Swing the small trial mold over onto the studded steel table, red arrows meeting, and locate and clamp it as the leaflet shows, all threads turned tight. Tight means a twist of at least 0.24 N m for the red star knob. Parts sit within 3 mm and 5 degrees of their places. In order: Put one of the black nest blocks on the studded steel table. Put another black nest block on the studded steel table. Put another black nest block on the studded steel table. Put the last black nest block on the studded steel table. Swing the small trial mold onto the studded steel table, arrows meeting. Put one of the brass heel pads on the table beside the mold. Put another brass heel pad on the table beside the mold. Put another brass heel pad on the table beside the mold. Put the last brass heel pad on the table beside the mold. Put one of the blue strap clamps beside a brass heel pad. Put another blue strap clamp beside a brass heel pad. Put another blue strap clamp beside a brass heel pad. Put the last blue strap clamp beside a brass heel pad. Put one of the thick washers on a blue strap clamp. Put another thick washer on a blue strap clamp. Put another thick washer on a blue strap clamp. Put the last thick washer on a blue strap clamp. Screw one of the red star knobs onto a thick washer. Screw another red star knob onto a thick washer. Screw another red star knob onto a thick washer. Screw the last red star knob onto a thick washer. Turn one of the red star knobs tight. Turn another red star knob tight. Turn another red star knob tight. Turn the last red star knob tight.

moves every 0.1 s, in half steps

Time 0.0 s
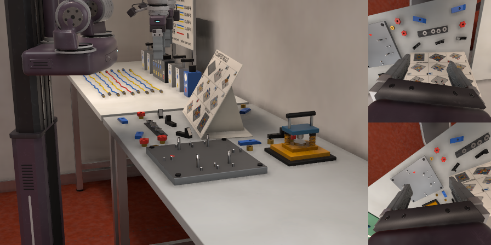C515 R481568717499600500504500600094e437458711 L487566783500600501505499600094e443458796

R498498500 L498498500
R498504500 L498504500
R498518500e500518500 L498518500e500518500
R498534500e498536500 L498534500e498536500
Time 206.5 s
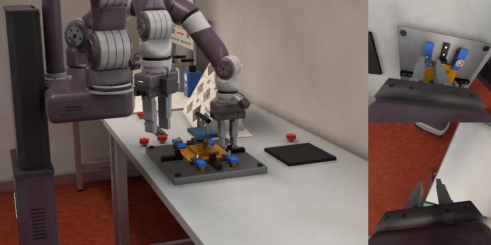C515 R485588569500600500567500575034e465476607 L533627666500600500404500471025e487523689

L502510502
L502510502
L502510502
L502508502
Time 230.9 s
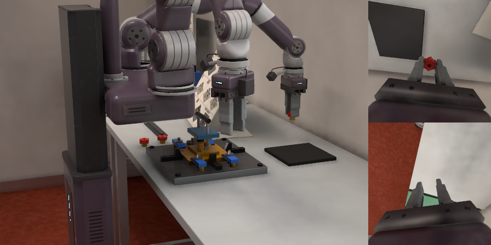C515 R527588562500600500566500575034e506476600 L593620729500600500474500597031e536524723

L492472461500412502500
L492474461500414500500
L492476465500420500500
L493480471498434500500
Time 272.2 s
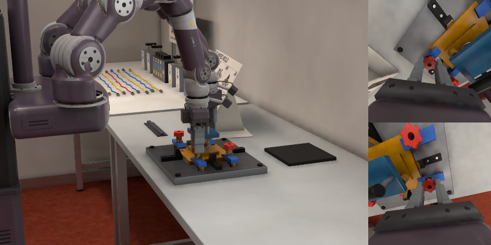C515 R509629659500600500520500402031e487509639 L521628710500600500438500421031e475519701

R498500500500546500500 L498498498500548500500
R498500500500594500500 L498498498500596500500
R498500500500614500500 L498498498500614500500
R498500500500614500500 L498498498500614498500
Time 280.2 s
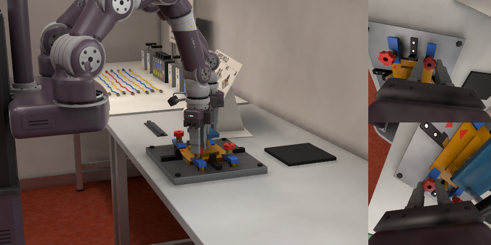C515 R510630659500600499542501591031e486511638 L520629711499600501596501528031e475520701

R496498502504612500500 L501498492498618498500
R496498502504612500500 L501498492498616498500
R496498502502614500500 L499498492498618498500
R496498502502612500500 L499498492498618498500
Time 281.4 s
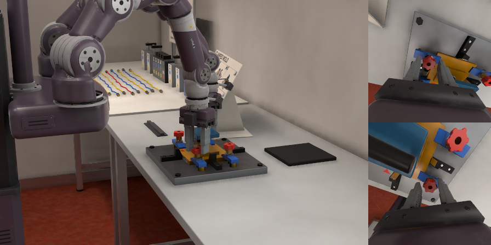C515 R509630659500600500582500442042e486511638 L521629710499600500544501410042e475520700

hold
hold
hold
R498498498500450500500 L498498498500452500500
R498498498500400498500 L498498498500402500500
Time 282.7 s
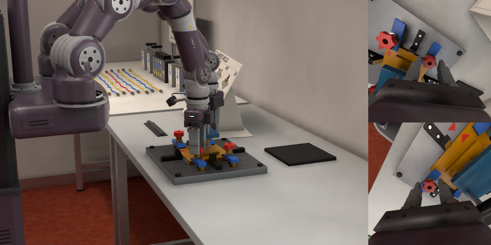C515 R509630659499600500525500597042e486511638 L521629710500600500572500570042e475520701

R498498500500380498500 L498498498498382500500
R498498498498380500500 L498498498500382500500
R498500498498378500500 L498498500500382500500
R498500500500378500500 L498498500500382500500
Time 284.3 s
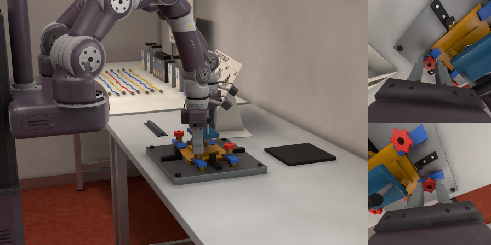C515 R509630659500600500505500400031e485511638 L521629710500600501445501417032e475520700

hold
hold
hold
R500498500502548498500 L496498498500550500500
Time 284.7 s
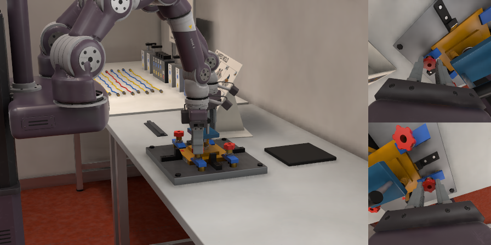C515 R509630659500600500504500400031e485511638 L521629710500600501444501417032e475520700

R500498500502594498500 L496498498500600500500
R500498500502612498500 L498498498500618500500
R500498500502612500500 L498498500500618500500
R500498500502610500500 L498498500500618500500
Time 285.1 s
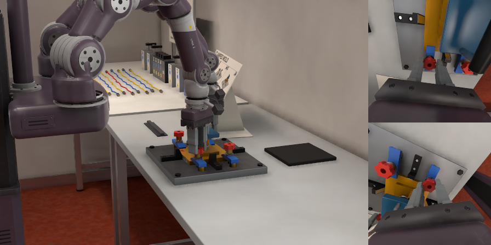C515 R509630659500600500430500429031e485511638 L521629710500600500401500489032e475520701

R500498500500612500500 L500498500500620498500
R498498498500612500500 L500498500500618498500
R498498498500612500500 L502498500500618498500
R498498498500612500500 L502498500500618498500
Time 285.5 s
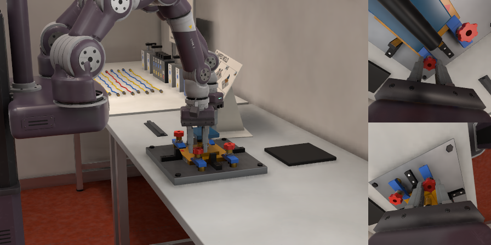C515 R509630659500600500400500504031e485511638 L520629710499600499428500570032e475520701

R496498498500612500500 L502498498500618496500
R496498498500610500500 L504498498500616496500
R496498498500610500500 L502498498500618498500
R496498498500610500500 L502498496500618498500
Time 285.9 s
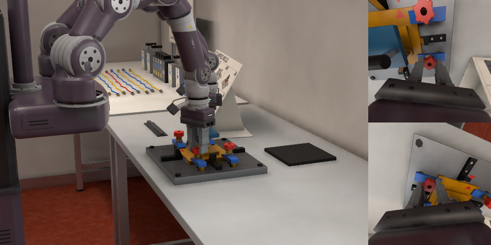C515 R510630659500600499435501576031e485511638 L520629710500600500508500600031e475520701

R494498499502612500500 L500498496500618498500
R494498499502612500500 L500498496500618498500
R494498499502610502500 L500498496500618498500
R494498499502612502500 L501498494500618498500
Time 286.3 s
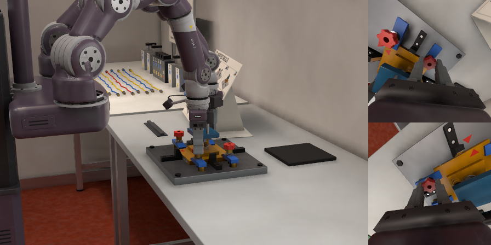C515 R510630659500600499512501599031e485511638 L520629711499600500581501558031e475520701

R494498501502612502500 L501498494500618498500
R494498501502612500500 L501498494500618498500
R494498501502612500500 L501498494500620498500
R496498502504612500500 L501498494498618498500
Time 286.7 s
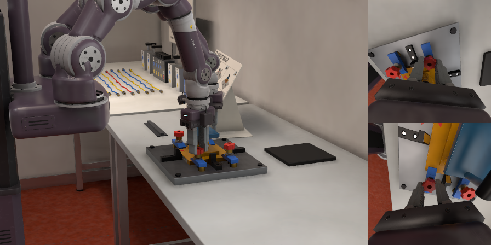C515 R510630659500600499582501558031e485511638 L521629711499600501597501474031e475520701

R496498504504612500500 L501498494498618498500
R496498504502610500500 L501498494498618498500
R496498504502612500500 L501498494498610498500
R498498504502610500500 L501498494498568498500
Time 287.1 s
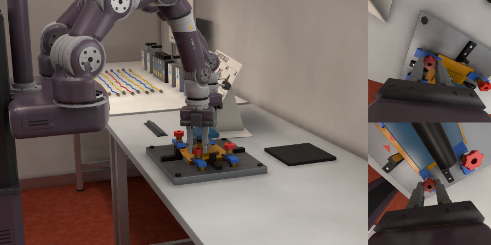C515 R509630659500600499599500489031e485511638 L521629711499600501553501416031e475520701

R498498504502602500511 L500498496498526498511
R498498504502566500500
L498498496
hold
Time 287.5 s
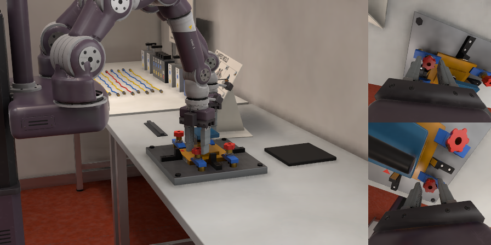C515 R509630659500600500582500443042e485511638 L521629710500600500543500410042e475520700

hold
hold
R498498498500450498500 L498498500500452500500
R498498498500400498500 L498498500500402502500
R498498498500380500500 L498498498500382502500
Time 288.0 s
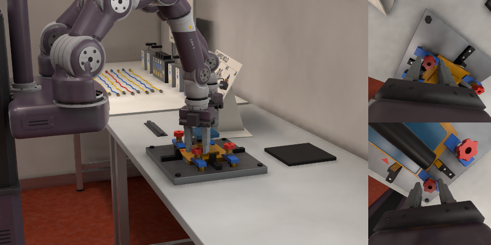C515 R509630659500600500597500475042e485511638 L521629710500600500571501430042e475520701

R498498500500378500500 L498498498500382500500
R500498500500380500500 L500498498500382500500
R498498500500380498500 L498498500500380500500
R498498498500378498500 L498498500500382500500
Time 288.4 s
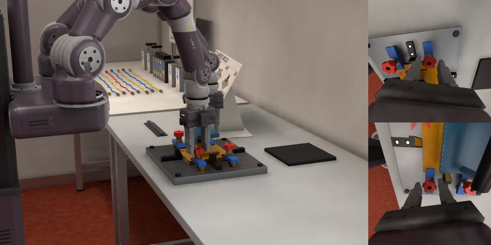C515 R509630659500600500580500560042e485511638 L521629710499600500599501511042e475520701

R498498498500380500500 L498498498500384500500
R498498498498378500500 L498498498500380500500
R498500498498378500500 L498498498500382500500
R498500500500380500500 L498498500498384500500
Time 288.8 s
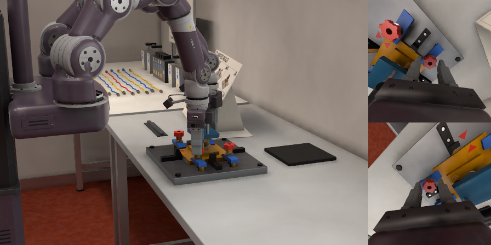C515 R509630659500600499502501600042e485511638 L521629710500600500555500584042e475520701

R498498500500380500500 L498498500498382500500
R498498498500380498500 L498498500498380502500
R498498498500382498500 L498498498500384502500
R498498498500380500500 L498498498500384500500
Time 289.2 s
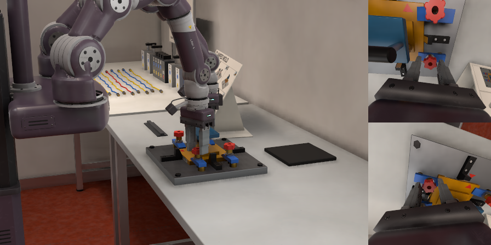C515 R509630659500600500423500564042e485511638 L521629710500600500471500596042e475520701

R498498500498380500500e508498505 L498498498500382500500e498500500
R498500500498378498500 L498498500500380500500
R500500500500378498500 L498498500500382500500
R498498498500380500500 L498500500498384500500
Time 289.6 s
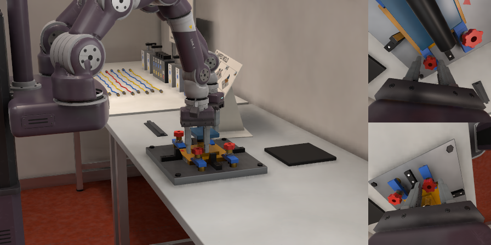C515 R509630659500600500402500480042e486511639 L521629710500600500408500539042e475520701

R498496498500378500500 L498498498498382500500
R498498498500380498500 L498498498500382500500
R498498500500380498500 L498496498500382500500
R498498500500380500500 L498498500500380500500
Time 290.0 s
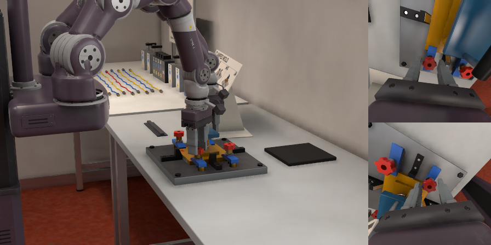C515 R509630659500600500455500411042e486511638 L521629710500600500411500454042e475520701

R498498500500388500460 L498498500500388500460
R498500498500428498460 L500498500500430500460
R498498498500474498460 L498498498500476500467
hold
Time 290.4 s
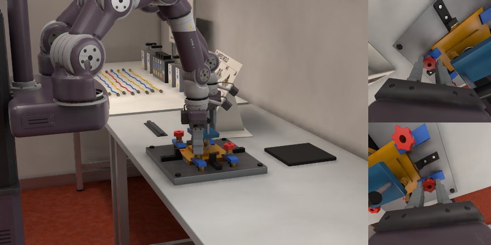C515 R509630659500600500507500400031e486511638 L521629710500600500447500415032e475520701

R500498500
hold
hold
R500498500500548500500 L498498498500546500500
R500498500500596500500 L498498498500592500500
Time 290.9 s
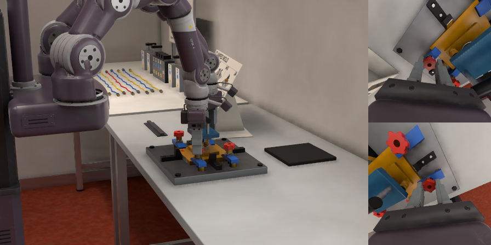C515 R509630659500600500495500400031e486511638 L521629710500600500437500422032e475520701

R500498500500616500500 L498498498500610500500
R500498500502616500500 L498498498500608498500
R500498500502614500500 L498498498500608498500
R498498500502616500500 L500498500500610498500
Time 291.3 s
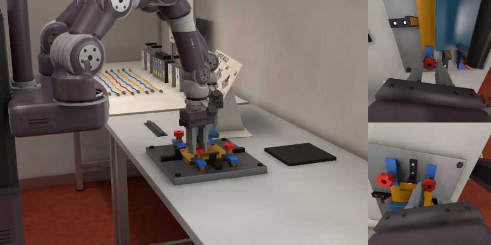C515 R509630659500600500415500448031e486511638 L521629710500600500400500503032e475520701

R498498498502614500500 L500498500500610498500
R498498498502616500500 L500498500500610498500
R498498498500616502500 L502498498500610498500
R496498498500614502500 L502498498500610498500
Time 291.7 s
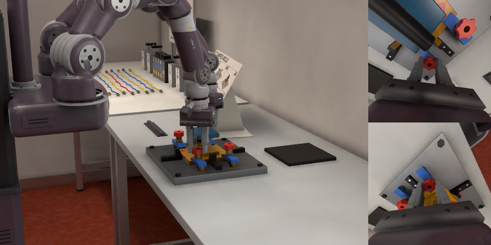C515 R510630659501600499405501530031e486511638 L520629710499600499434500575032e475520701

R496498498502616502500 L502498498500610498500
R496498498502616502500 L502498498500610498500
R496498500502616502500 L502498496500610498500
R494498499502616502500 L500498496500610498500
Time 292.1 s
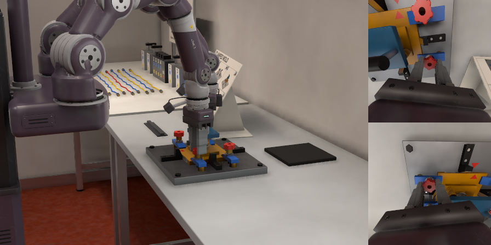C515 R510630659500600499451501587031e486511639 L520629710499600500499500600031e475520701

R494498499502616500500 L500498496500610498500
R494498499502614500500 L500498496500610498500
R494498501504616500500 L500498496500610498500
R494498501504612500500 L501498494498610498500
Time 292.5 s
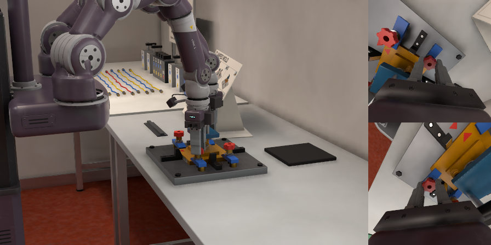C515 R510630659500600499544501590031e486511638 L520629711499600500579501561031e475520701

R494498501504596500500 L501498494498610498500
R496498502504580500500 L501498494498606498500
R496498502502562500500 L501498494498594498500
R496498504502548500500 L501498494498578498500
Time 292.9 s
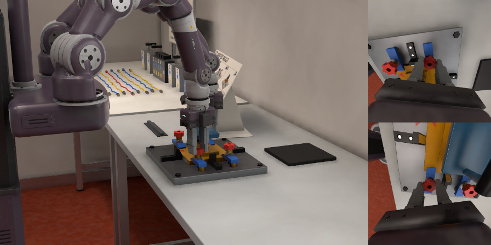C515 R510630659500600499583501555031e486511638 L521629711499600501600501492031e475520701

R496498504502528500500 L501498494498562498500
L501498494498546498500
L501498494498528498500
hold
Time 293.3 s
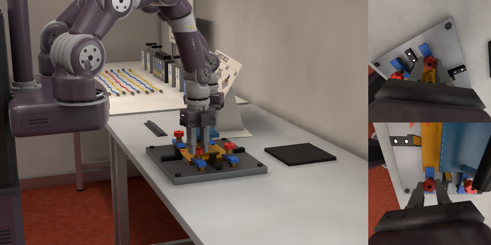C515 R510630659500600499587501549031e486511638 L521629711499600501594502466031e475520701

hold
R496498504502504500511 L501498494498502498511
hold
hold
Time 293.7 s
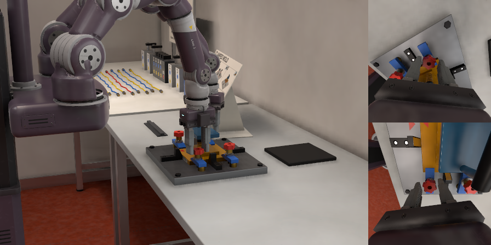C515 R509630659500600499588501548042e486511638 L521629710499600501594501465042e475520700

R498498500 L498496500
hold
hold
R498494498500494500500 L498496498500494500500
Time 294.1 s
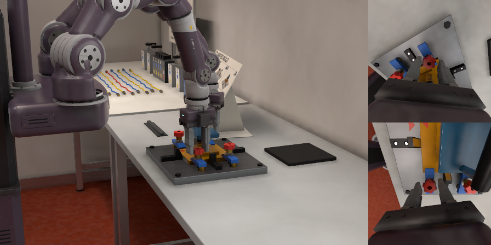C515 R509630659499600500588501548042e486511638 L521629710500600500594500465042e475520701

R498478498502464498500 L498480498498464498500
R498462500502428498500 L498462498498430498500
R498454500502404498500 L498454500498404498500
R500460498500392500503 L496460500500392500503
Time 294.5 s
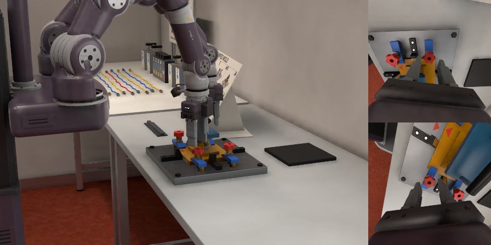C515 R509623659500600501549499587043e483506636 L521622710502600500598499520042e473515700

R507472495498386500500 L492472503500386502500
R515486492498388500500 L485486506500386502500
R523496489500388500500 L477496511500386500500
R530498485500386500500 L468498513500386500500
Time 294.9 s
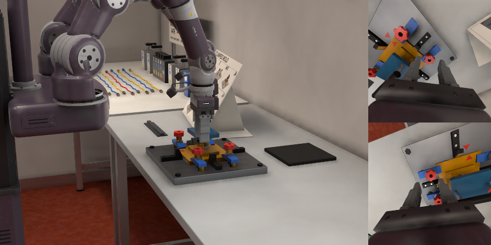C515 R513620658499600501468499595045e484504634 L517620712501600501550498587045e471512701

R534498484498386498500 L460498512498386500500
R538498488498388498500 L457498509498388502500
R541498493500386500500 L457496505500386502500
R542498501500386500500 L458498497500386502500
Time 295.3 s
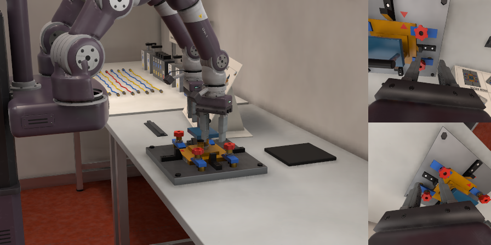C515 R522620656498600500408498539045e488507632 L509619714500600501468499595045e467508702

R541500511500386498500 L461498488500386500500
R538500518500386498500 L464498478500386500500
R533498526500386498500 L467498472500384502500
R529498531500386496500 L471498469498384502500
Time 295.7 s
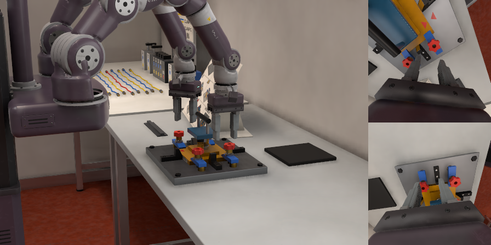C515 R530620661499600499410498457045e492511634 L501619709499600501408498538045e464505700

R524498533500386496500 L476498467498386500500
R521498529500386498500 L480498468500386500500
R514498522500388498500 L487498476500388500500
R508498515500390498500 L490498483498388500500
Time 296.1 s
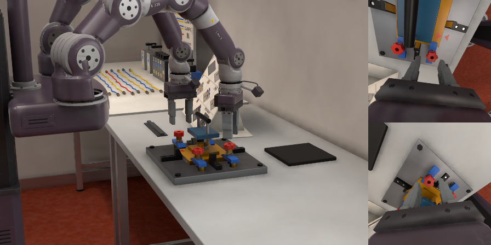C515 R534620666500600499473499404045e493515637 L498619704499600500410499456045e462503697

R505498509502398498500 L493498491498396500500
R500498502500414500500 L496498496500412500500
R498498498500448500500 L498498498500448500500
hold
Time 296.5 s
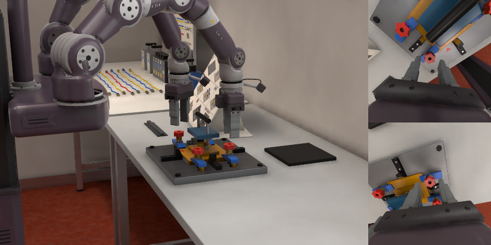C515 R535620667501600499524499403045e494516637 L498619703499600499444499417045e462503696

hold
hold
R498498500
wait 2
R496498500
hold
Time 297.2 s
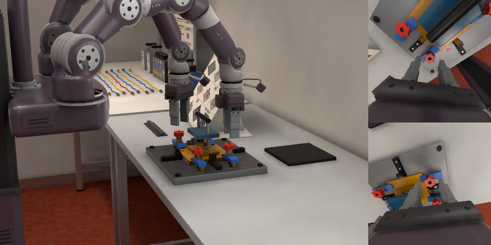C515 R535620667501600499524499403045e493516637 L498619703499600499444499417045e462503696

hold
hold
R494520497500498500500 L496522500500498500500
R488540497 L494544499502498498500
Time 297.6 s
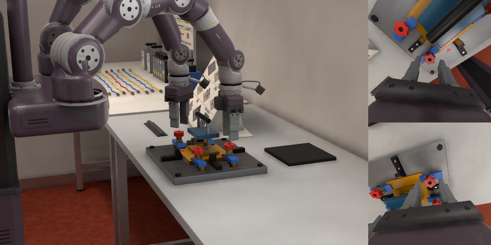C515 R534623667500600499524499403045e494517637 L497623703499600499445499417045e463504697

R490542497502498500500 L496544500
R496530500502498500500 L498530498
R498516498 L498514498
hold
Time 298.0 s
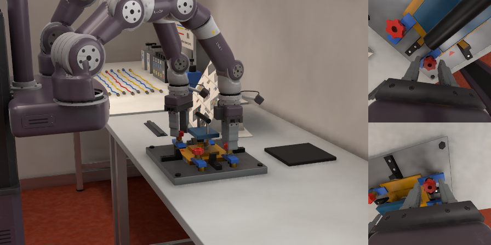C515 R533629667500600500525500403045e495521638 L497629703500600500445500417045e466509697

hold
R496498500500500500460 L498498500500500500460
R498498500500500500460 L498500500500500500460
R500498500500500500460 L498500500500500500466
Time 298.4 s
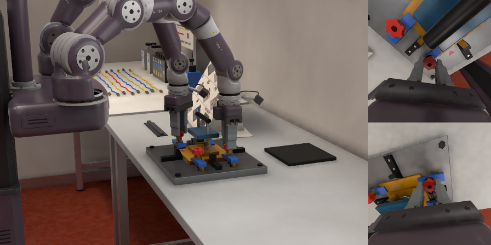C515 R533629667500600500525500403031e495521638 L497628703500600500444500417031e466509697

R500498500500500500490
R500498500500500500490
R500498500500500500490
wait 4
R500498500500548500500 L498500500500548500500
R500498500500596500500 L498500500500596500500
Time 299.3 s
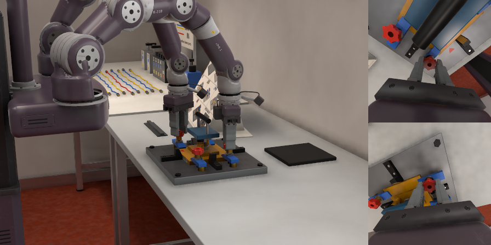C515 R533629667500600500512500401031e495521638 L497628703500600500434500425031e466509697

R500498500500614500500 L500500500500616500500
R500498500500618500500 L500500500500620500500
R500498500500618500500 L500500500500618500500
R500498500500618500500 L500500500500618500500
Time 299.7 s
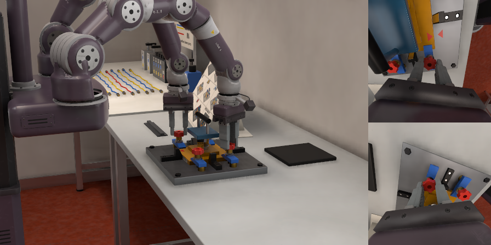C515 R533629667500600499425500434031e495522639 L497628703500600500401500512031e466509697

R498498498502616500500 L500500500500618498500
R498498498502616500500 L502500500500618498500
R498498498502618502500 L502500500500620498500
R498498498502616502500 L502500500500618498500
